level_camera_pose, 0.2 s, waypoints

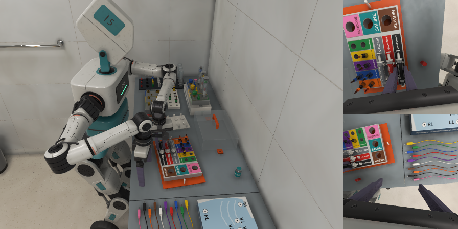R -95 826 750, 0 100 0, -13 0 -99, 128. L -41 944 1032, 3 100 1, -98 3 -21, 21. Base. Camera 994, 1 58 82, 100 -2 0
R476706437500600500487500401128 L490736508503600501402503479021 B500500500

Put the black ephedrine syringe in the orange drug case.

L490736508503600500402503479021 B500500499
